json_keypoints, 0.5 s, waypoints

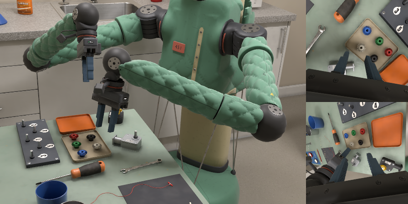R 731 -74 198, 37 33 -87, -50 -72 -49, 50. L 800 50 86, 26 -2 -97, -8 -100 0, 41. Camera 1755 793 747, -78 -46 -43, -53 85 4
{"right": {"points": [686.8, -113.8, 302.4, 748.7, -49.1, 215.2, 713.6, -99.2, 181.2]}, "left": {"points": [769.0, 52.8, 201.7, 797.3, 19.7, 85.8, 802.4, 80.5, 85.8]}}

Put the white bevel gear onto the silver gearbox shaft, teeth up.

{"right": {"points": [686.8, -113.4, 302.0, 748.6, -48.7, 214.8, 713.6, -98.9, 180.8]}, "left": {"points": [786.7, 30.0, 175.0, 821.1, 3.1, 59.1, 814.4, 63.8, 59.1]}}
